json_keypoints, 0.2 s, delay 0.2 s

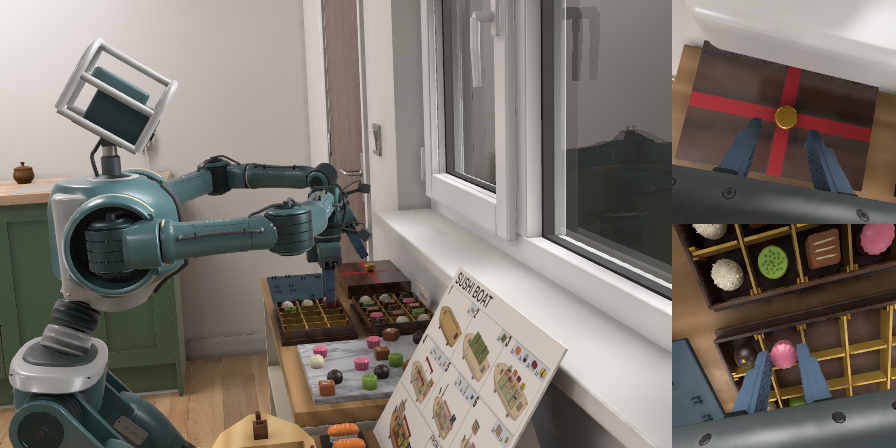R 461 64 55, 0 0 -100, 1 -100 0, 27. L 576 332 90, 42 1 -91, 1 -100 0, 46. Base. Camera 249 -1777 544, 12 98 -18, 99 -13 -5
{"right": {"points": [460.8, 63.5, 175.3, 460.3, 87.0, 55.3, 460.8, 40.2, 55.2]}, "left": {"points": [525.3, 331.5, 198.6, 576.1, 299.2, 89.6, 575.6, 365.3, 89.9]}, "base": [0.0, 0.0, 0.000]}

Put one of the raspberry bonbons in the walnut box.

{"right": {"points": [459.8, 63.2, 160.5, 459.4, 89.3, 40.5, 459.9, 37.5, 40.4]}}
